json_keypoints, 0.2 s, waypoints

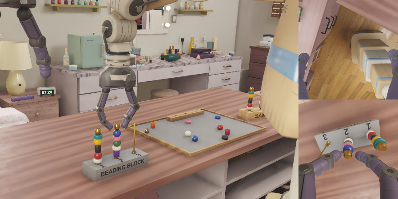R 468 -92 124, 0 0 -100, 70 72 0, 22, tips 0 -20 146, 0 19 147. L 454 282 307, 0 0 -100, 0 -100 0, 126, tips 0 75 146, 0 -74 147. Base. Camera 95 687 410, 34 -91 -25, -93 -36 4
{"right": {"points": [467.3, -92.1, 243.8, 452.8, -107.6, 123.8, 482.2, -77.1, 123.8], "thumb": [0.0, -19.8, 146.1], "index": [0.0, 19.2, 146.7]}, "left": {"points": [454.0, 282.3, 426.5, 453.8, 209.2, 306.6, 453.8, 355.3, 306.5], "thumb": [0.0, 74.6, 146.0], "index": [0.0, -74.0, 146.6]}, "base": [0.0, 0.0, 0.000]}

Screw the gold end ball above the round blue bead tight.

{"right": {"points": [467.3, -92.4, 243.9, 460.9, -112.8, 123.9, 474.0, -72.8, 123.8], "thumb": [0.0, -19.9, 146.1], "index": [0.0, 19.1, 146.7]}, "left": {"points": [454.1, 281.9, 426.8, 453.8, 208.9, 306.8, 453.8, 355.0, 306.8]}}
